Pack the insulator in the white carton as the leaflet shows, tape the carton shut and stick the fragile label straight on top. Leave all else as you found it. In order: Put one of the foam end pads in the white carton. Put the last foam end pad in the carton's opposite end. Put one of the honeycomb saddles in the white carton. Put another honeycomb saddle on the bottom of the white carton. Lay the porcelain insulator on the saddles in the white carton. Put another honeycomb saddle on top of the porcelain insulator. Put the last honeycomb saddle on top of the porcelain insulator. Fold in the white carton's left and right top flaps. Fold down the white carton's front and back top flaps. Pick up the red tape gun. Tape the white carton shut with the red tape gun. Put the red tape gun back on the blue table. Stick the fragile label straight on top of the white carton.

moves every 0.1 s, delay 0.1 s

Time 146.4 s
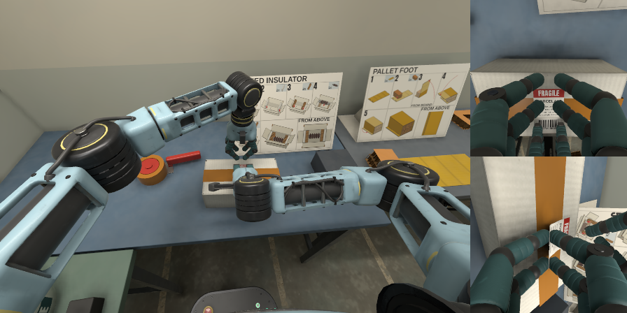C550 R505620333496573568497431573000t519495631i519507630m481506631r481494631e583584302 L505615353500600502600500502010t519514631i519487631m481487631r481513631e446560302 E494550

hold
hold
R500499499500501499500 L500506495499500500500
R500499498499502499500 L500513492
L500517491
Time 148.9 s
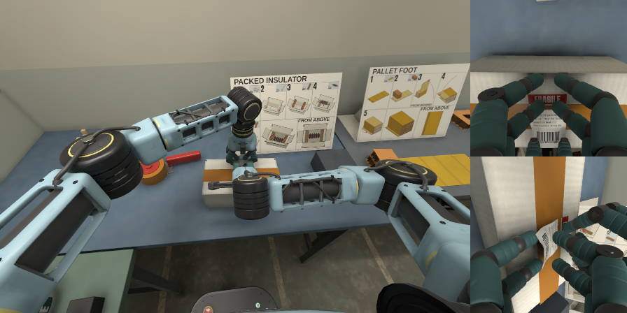C550 R505620333498573568498432573017t519481629i519514629m481513628r481484629e582584302 L505623351500600501600500502011t519514631i519487631m481488631r481512631e445564302 E494550

R499497503
Rr500499501
Rr500501500 Li500501500r500504502
Lm500496502
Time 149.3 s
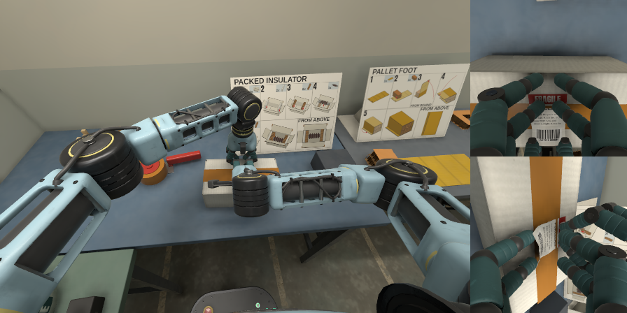C550 R505619334498574568497432573025t519478631i519519631m481518631r481478631e582584303 L505623351500600501600500502011t519514631i519486631m481488631r481512631e445564302 E494550

Rt500498500i500505500m500506500r500498500
Rr500496500 Lr500505501
Rm500505500r500497500 Lm500495501
R500499499499500500500t500490500i500512500m500512500r500488500
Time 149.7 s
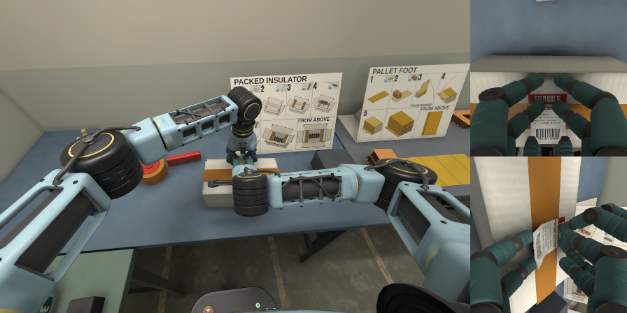C550 R505619334498573568497432573030t519476631i519523631m481523631r481477631e582584303 L505623351500600501600500502010t519514631i519487631m481488631r481512631e445564302 E494550

R500498498497500500500t500486500i500515500m500515500r500486500
R500498498495500500500t500486500m500513500r500486500 Lr500505502
R500498497493500500500t500487500r500487500 Lm500495502
R500498497492500499500t500488500r500488500
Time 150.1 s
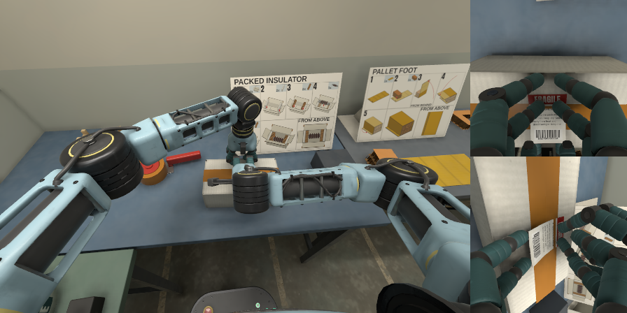C550 R505618334498575566498434575049t519469630i519534631m481535631r481470631e582583303 L505623351500600501600500502010t519514631i519487631m481488631r481512630e445564302 E494550

R500497496491500499500t500488500r500488500e499495503
R500496494491500499500t500489500r500489500 Lm500494502r500506502
R499494492491500500500r500491500
R500490489492500500500t500494501 Lr500506503
